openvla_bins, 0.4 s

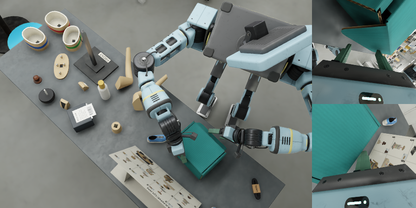R 125 248 1365, 34 76 55, 5 57 -82, 0. L 287 142 1453, -58 1 81, -75 -39 -53, 72. Base. Camera 1456, -2 -42 -91

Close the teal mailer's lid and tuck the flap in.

128 128 128 128 128 128 0 119 116 84 135 135 125 168 128 128 128
